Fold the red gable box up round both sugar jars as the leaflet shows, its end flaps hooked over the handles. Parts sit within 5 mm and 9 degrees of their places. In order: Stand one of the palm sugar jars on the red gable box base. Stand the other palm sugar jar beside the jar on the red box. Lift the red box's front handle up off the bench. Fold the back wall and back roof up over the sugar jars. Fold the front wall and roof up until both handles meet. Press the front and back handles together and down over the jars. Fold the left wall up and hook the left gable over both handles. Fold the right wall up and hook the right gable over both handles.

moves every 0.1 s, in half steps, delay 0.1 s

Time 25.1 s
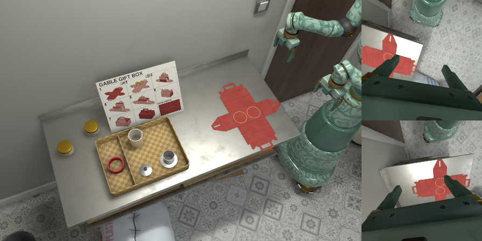C559 R639817545500600500547500412110e709778553 L677816470501600500547500412110e741768437

hold
B500501499
B502504496
B503508491
B505513486
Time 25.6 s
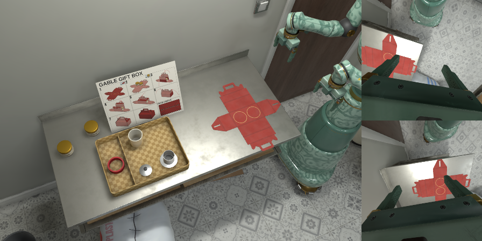C559 R639817545500600500546500411110e709778553 L677816470501600500547500412110e740768436

B506518481
B508522477
B510525472
B512529468
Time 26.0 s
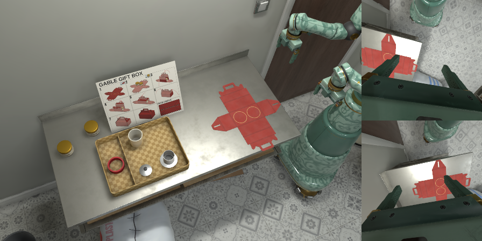C559 R643816544500600500541500409110e712778548 L676816466501600500541500409110e738768430

B513533464
B515537459
B517541455
B518544452
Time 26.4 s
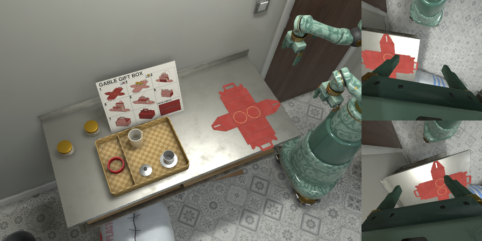C559 R648817540500600500530500405110e718778537 L672816459501600500531500405110e730768417

B519548448
B520549445
B523553441
B524556438
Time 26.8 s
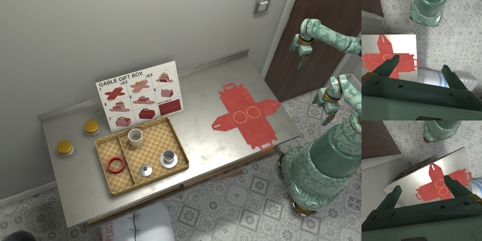C559 R656816534500600500515500401110e724778521 L667816451500600500515500401110e718768400

B525559436
B526561432
B527562431
B527564430
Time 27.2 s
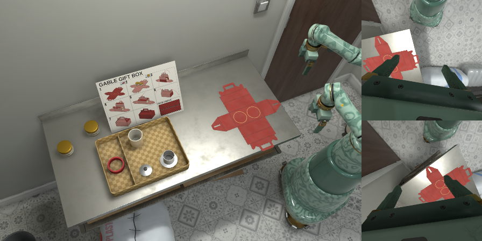C559 R663816525500600500495500400110e727778499 L658816440500600500496500400110e698768382

B529567426
B530567424
L498500498 B530568424
B530569424
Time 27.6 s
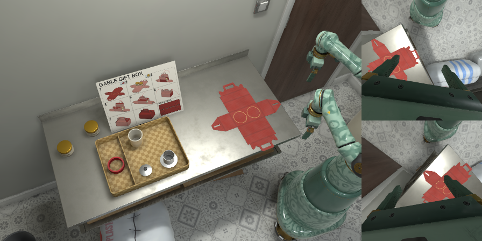C559 R670816513500600500474500404110e727778474 L646816432500600500474500403110e673768366

R500500502 B530569423
B531570422
B531570423
B531570422
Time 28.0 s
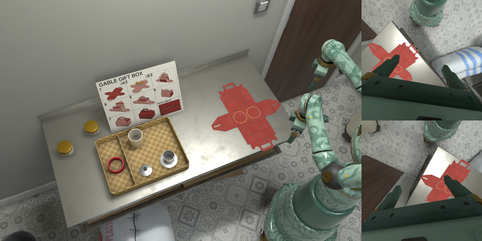C559 R674816500500600500452500412110e720778449 L632816426500600500453500412110e643768356

B531570422
B530569424
B530568425
B529567425
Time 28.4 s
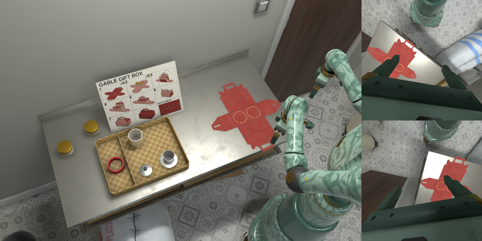C559 R674816486500600500433500425110e707778425 L616816424500600500434500425110e611768353

B529565427
B528564429
B527562432
B526560433
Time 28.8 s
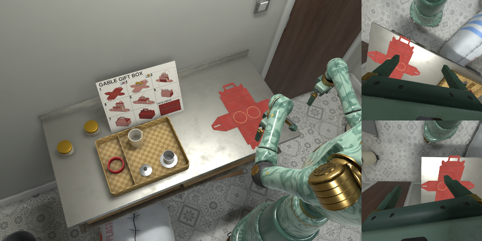C559 R671816473500600500419500442110e691778407 L602816425500600499419500441110e581768357

B525558435
B523555439
B522553442
B521551444
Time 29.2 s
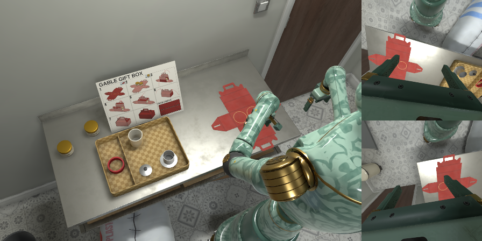C559 R667816463500600500409500458110e674778393 L590816428500600499409500457110e556768365

B519547449
B518544452
B516540456
B515537459
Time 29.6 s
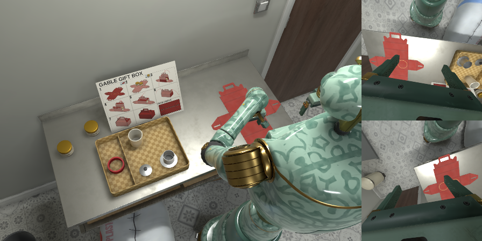C559 R662816455500600500404500472110e658778385 L580816433500600499404500472110e537768376

B513533464
B511529468
B510525472
B508521477
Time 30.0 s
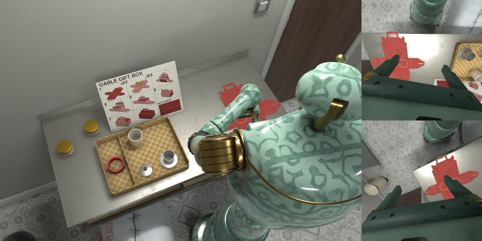C559 R658816450500600500402500482110e646778381 L575816436500600499402500482110e525768385

B506517482
B505513487
B504509491
B501504495
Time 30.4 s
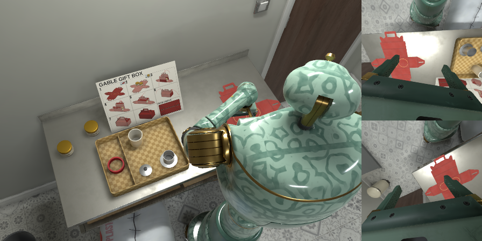C559 R656816448500600500401500487110e639778379 L572816439500600499401500487110e519768390

hold
hold
hold
hold
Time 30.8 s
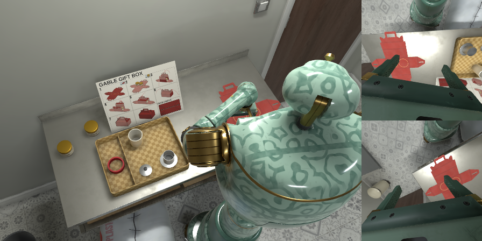C559 R656817447500600500401500488110e638778379 L572816438500600499401500487110e518768391

hold
R498500500 L498502500
R500508498e500510500 L500508498e502510498
R502522498e500524500 L502522498e502526498
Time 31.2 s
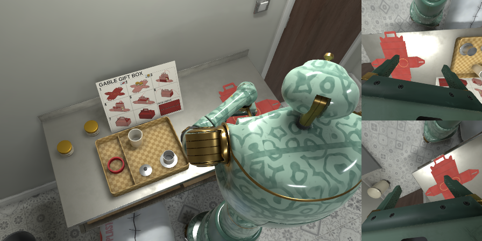C559 R656817448500600500401500488110e638778379 L572816439500600499401500487110e518768391

R502538500e500538500 L502536500e504540498
R500548500e504544498 L500546500e504546498
R498554500e506546498 L500554500e504548496
R500550500e504544498 L500552500e502546496
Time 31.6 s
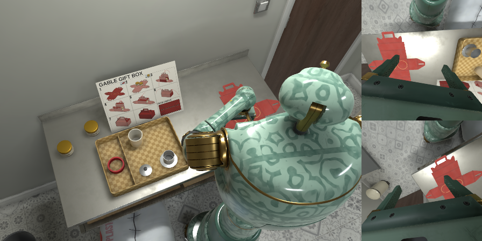C559 R656826447500600500401500488110e639785379 L572825439500600499401500487110e519775390

R502542500e502542500 L500544498e502544498
R500540500e500542500 L500540498e502544498
R500540500e500542500 L500542500e502544498
R500540500e498542500 L498540500e502544498
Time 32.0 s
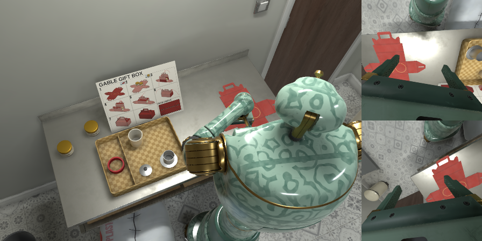C559 R656836447500600500401500488110e640794378 L572835438500600499401500487110e519785390

R500540498e498542500 L498540500e504546496
R500540498e498542500 L500540500e504544496
R500540500e500542500 L500542498e504544496
R500534500e496540502 L500534500e506544496
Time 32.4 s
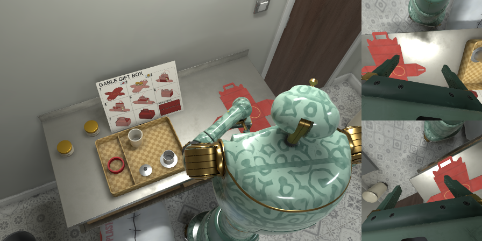C559 R656844447500600500401500488110e639803378 L572844439500600499401500487110e520794389

R500524500e490536505 L500522500e508542495
L500508500e508524495
hold
hold
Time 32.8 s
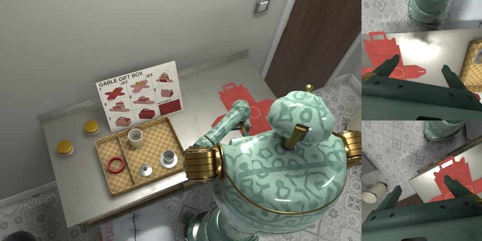C559 R656848448500600500401500488110e638810379 L572848439500600499401500487110e521802388

hold
hold
hold
L492502503500500502500
L473508512500500504500e481494510
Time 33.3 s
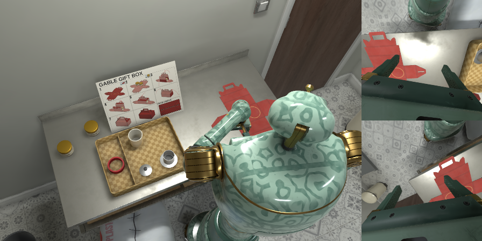C559 R656849447500600500401500488110e638810379 L572848439500600499401500487110e522802388

L446514526501500508500e461488517
L415518539501498510500e444480524
L384518553503496514500e428470530
L353512565503492516500e412460533
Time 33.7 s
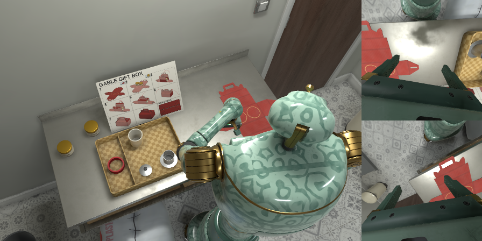C559 R656849447500600500401500488110e638810379 L558851445493600500401493486110e514799391

L321500574505488518500e400446534
L288484580508484519500e390432530
L261462580510480519500e385418521
L241438572513474519500e384406509
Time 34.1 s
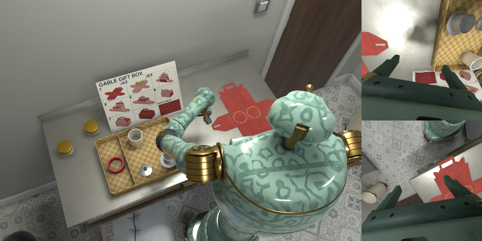C559 R656849447500600500401500488110e638810379 L518850461480598503405481477110e494788398

L218408560519468517500e381394495
L208384540523466514500e388390476
L210366512527464514500e399392460
L218350483531462514500e409394443
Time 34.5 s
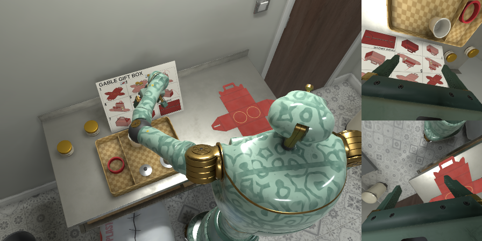C559 R656849447500600500401500488110e638810379 L458830472467594510416475452110e469767397

L230342453533462512500e422402430
L252346425535464511500e436414419
L284360404533466512500e450428418
L313374392531468512500e462440417
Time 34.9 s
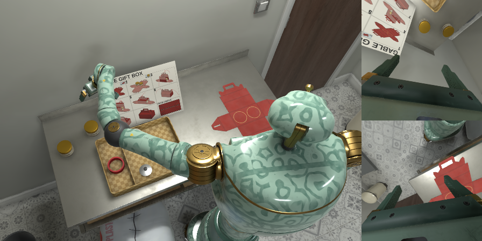C559 R656849447500600500401500488110e638810379 L402797461455587521434484426110e453746383

L345394388529470510500e472454420
L378416395525476508500
L409436411519480507500
L441458436512486505500
